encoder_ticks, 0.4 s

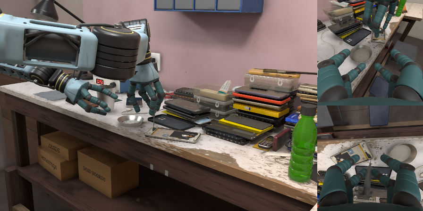R joints 79 35 -77 82 -109 92 135, 572 -189 787, 14 -8 -99, 0 100 -8, 44, tips 19 -30 131, 19 30 131, -19 9 128, -19 -14 131. L joints 61 37 -86 108 -154 25 -48, 513 -62 778, 52 -74 -42, -82 -57 0, 87, tips 19 52 131, 19 -51 131, -19 -18 131, -19 18 131. Torso joints 540. Camera -100 -897 1070, 68 68 -27, 71 -71 1
2943,2441,1166,2976,806,3098,3583,44,19,-30,131,19,30,131,-19,9,128,-19,-14,131,2740,2470,1069,3276,296,2330,1502,87,19,52,131,19,-51,131,-19,-18,131,-19,18,131,540

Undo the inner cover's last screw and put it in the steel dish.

2938,2495,1166,2997,848,3036,3152,44,19,-30,131,19,30,131,-19,-5,122,-19,4,123,2741,2470,1069,3275,297,2330,1502,86,19,51,131,19,-51,131,-19,-18,130,-19,18,130,540
